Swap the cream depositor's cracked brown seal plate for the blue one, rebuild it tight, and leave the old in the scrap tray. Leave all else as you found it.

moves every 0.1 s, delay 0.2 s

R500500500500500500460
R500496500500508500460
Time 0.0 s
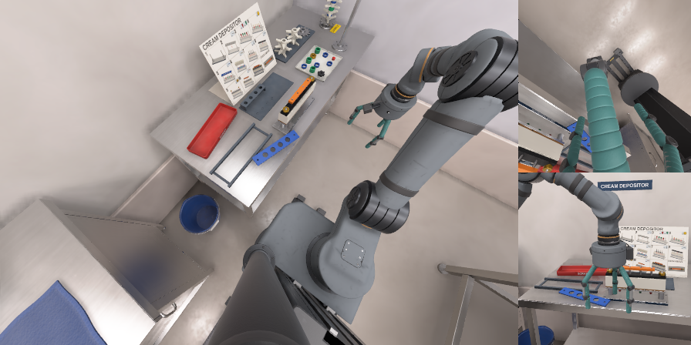C569 R613653355500600500580500441128e591549309

R500490500500519500460
R500482500500533500460
R500475500500546500460
R500473500500548500460
R499477500500542500460
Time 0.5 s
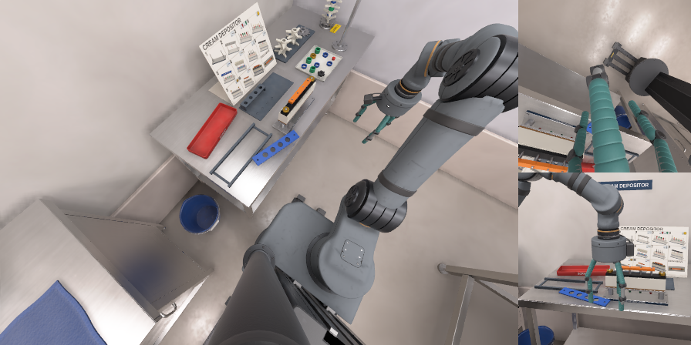C569 R613648355500600501553500415101e589548308

R500486500500528500461
R500495500499512500500
hold
R500500500500500500500
hold
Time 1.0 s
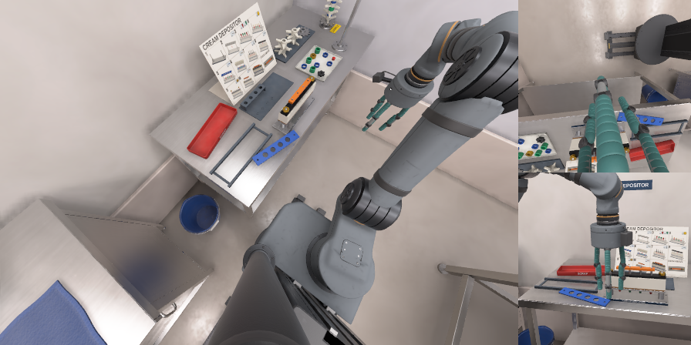C569 R613639355500600500503500400051e586546306

hold
B502500503
B508500513
B516500525
R500501502 B525500538
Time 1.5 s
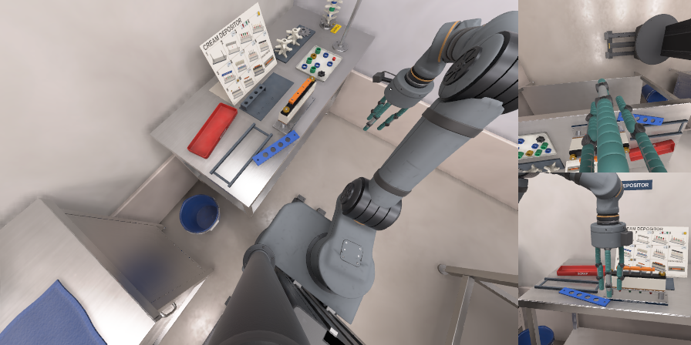C569 R613639355500600501503501400048e587546305

B532499549
B538497559
B544495566
B548493572
B549490575
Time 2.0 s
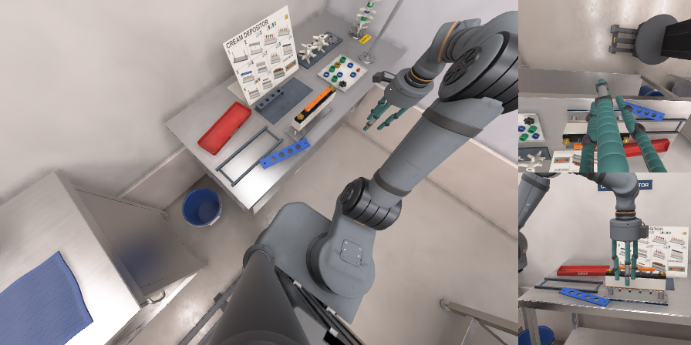C569 R613639355500600501503501400048e587546303

B549487577
B548484576
B545482573
B541481569
B535481561
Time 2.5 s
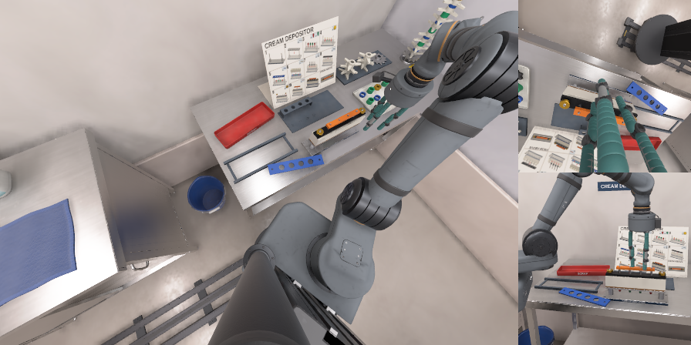C569 R613639355500600500503500400048e586546303

B529483552
B522486541
B515489529
B508494517
hold
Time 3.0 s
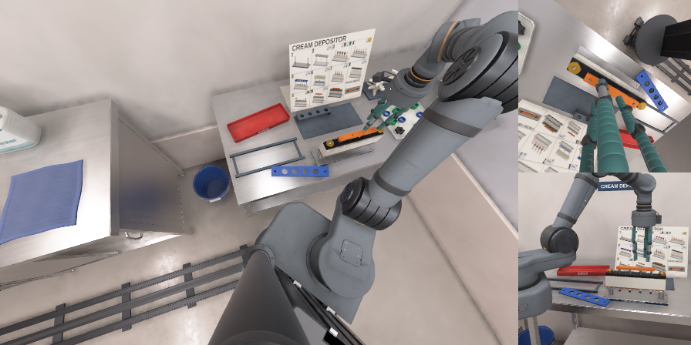C569 R613639355500600500503500400048e586546305

hold
hold
hold
hold
hold
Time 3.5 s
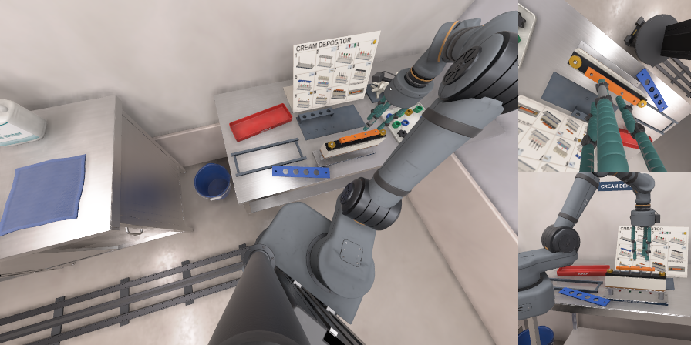C569 R613639355500600500503500400048e586546306

hold
R496500498500512500500
R492501496500526500500
R488500493500539500500
R485500492499547500500
R487503493499542500500
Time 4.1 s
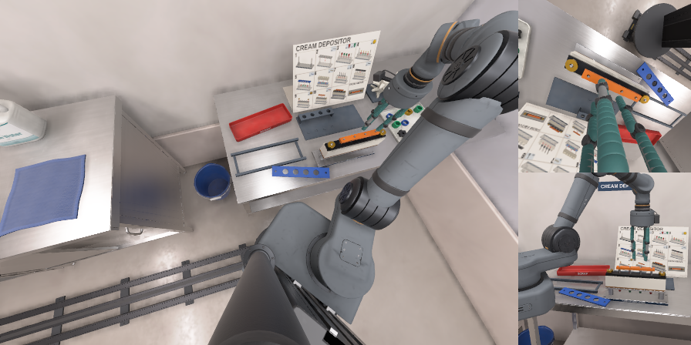C569 R611639354500600501485501401048e585545305

R491507495499531500500
R496508498500517500500
R499507499
R500504499
R500502500
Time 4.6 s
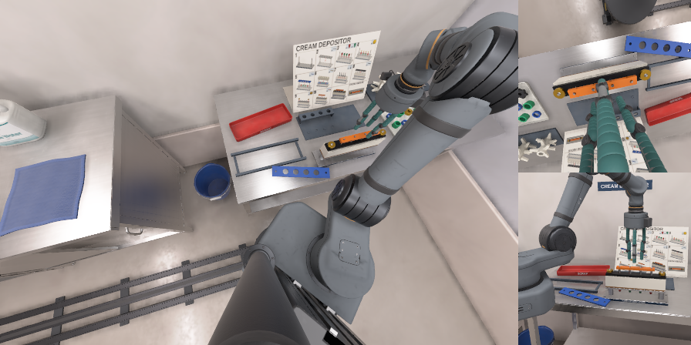C569 R606642351500600500429500430048e580544304

hold
hold
hold
R500510502
R501519503
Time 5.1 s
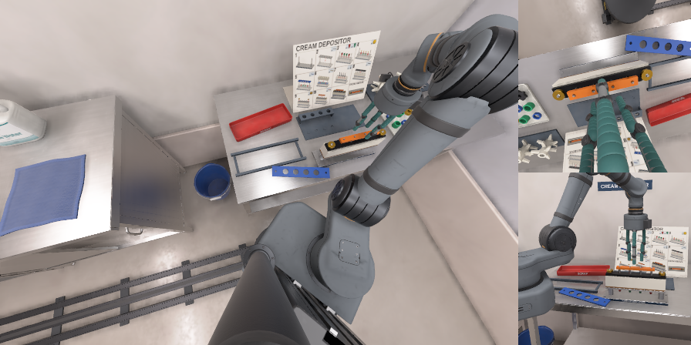C569 R606643351500600500429500429048e580544304

R501519502
R500512501
R500506500
R500503500501500500473
R500502500
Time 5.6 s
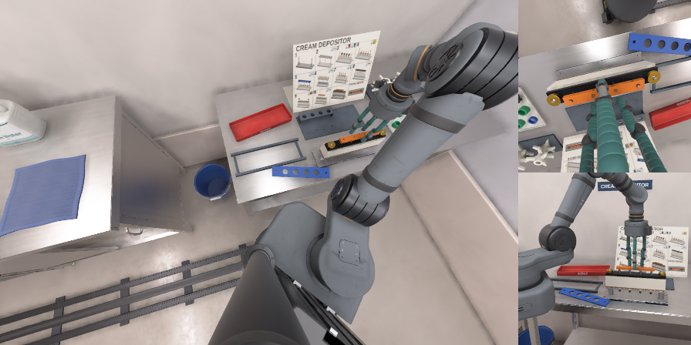C569 R606650352500600500429500429048e581546308

hold
hold
R500500500
hold
hold
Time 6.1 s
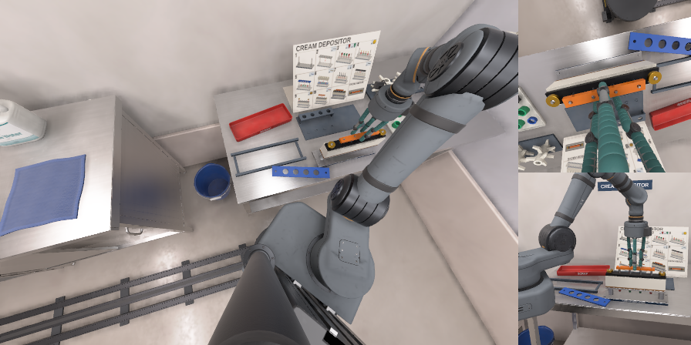C569 R606651352500600501429500429034e581546308

R500488500
R499477500
R493475502
R483482506
R468494512
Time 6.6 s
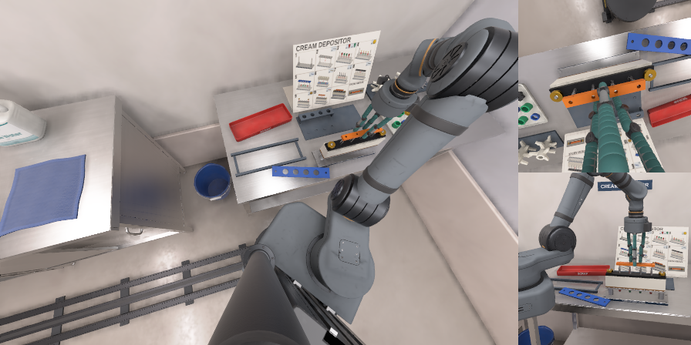C569 R605645352500600501429501429033e580545306

R456505516
R449513517
R448518518
R450521518
R451523517
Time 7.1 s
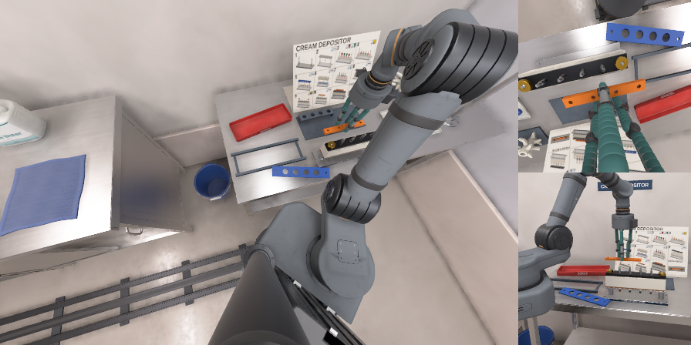C569 R585645359500600500429500429033e570544308

R451525517
R452526517
R453528517
R454529516
R455531516501500500500
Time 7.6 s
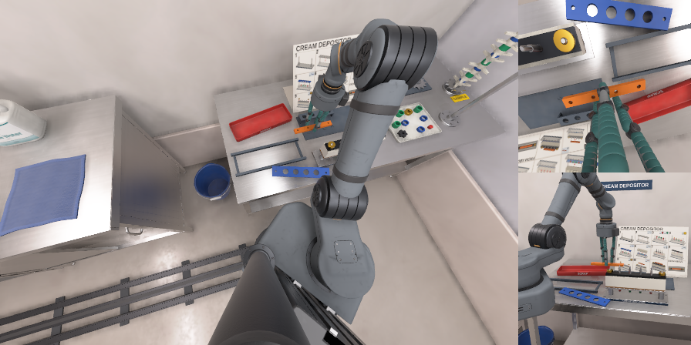C569 R559659369500600500429500429033e555550319

R457533516
R460536514
R466537512
R478533508
R491527504
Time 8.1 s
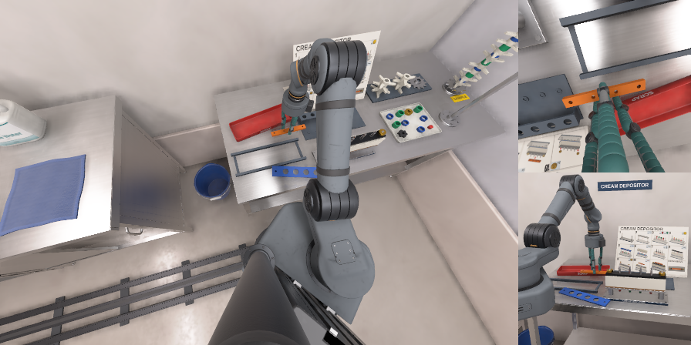C569 R536677377500600500429500429033e540563331

R499517502
R501509501
R500503500500500500500
R500502500
hold
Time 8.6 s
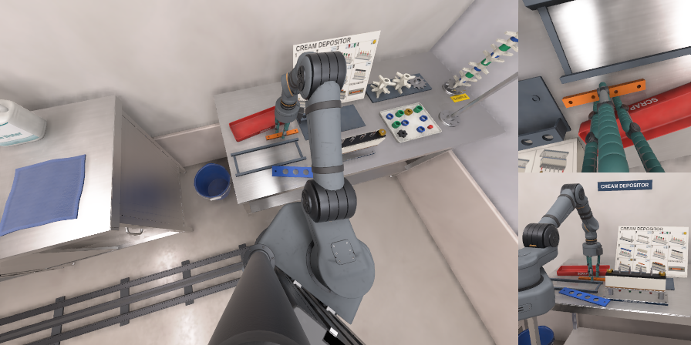C569 R531687379500600501429500429033e536572337

hold
R500502500500500500514
hold
hold
hold
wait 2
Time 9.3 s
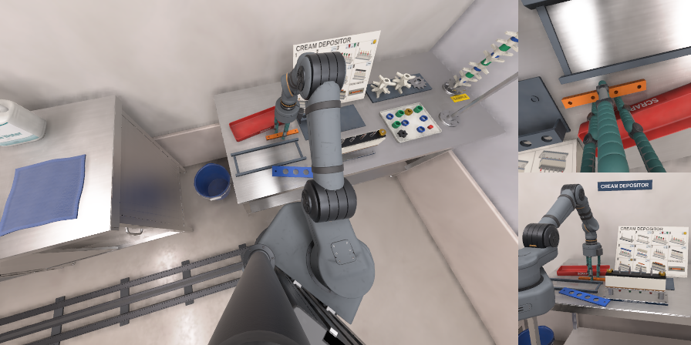C569 R531688379500600501429500430045e536572337

R501494500
R501483500
R506472499500502500493
R515466496500507500500
R526465494499512500500
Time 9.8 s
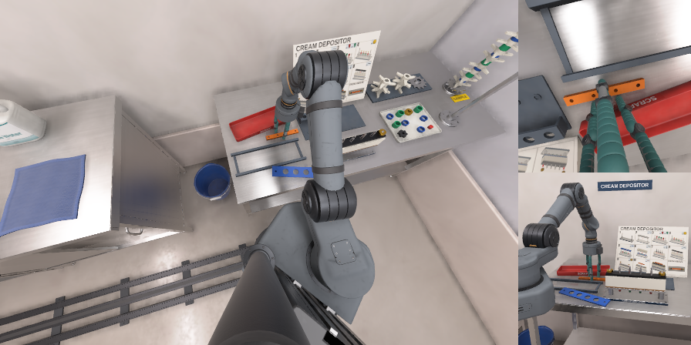C569 R532685379500600501429500430047e536570336

R536465493499516500500
R543467492499518500500
R546470491499520500500
R549473491499521500500
R549475491500522500500
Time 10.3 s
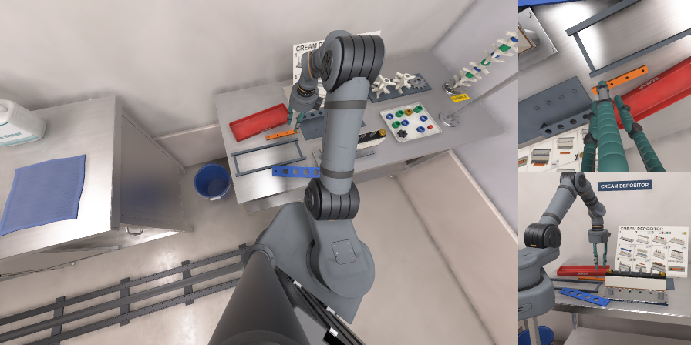C569 R546666376500600501415500447040e546558327

R549476491500522499500
R550477490499522499500
R550479490499522500500
R551482491499522500500
R553482491500523500500
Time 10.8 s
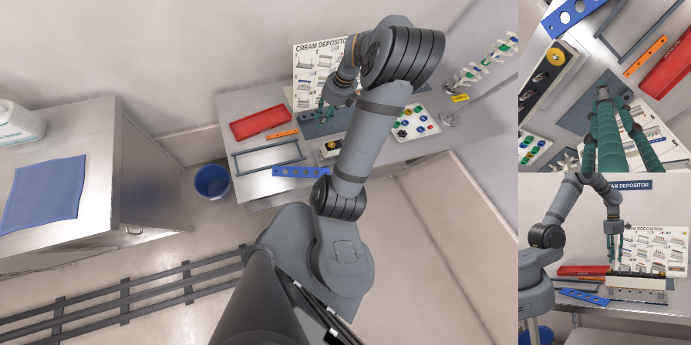C569 R573652370500600501401500486040e560551319

R552483490500523500500
R553485490500523500500
R553487490499523500500
R554490490499524500500
R554493490500524499500
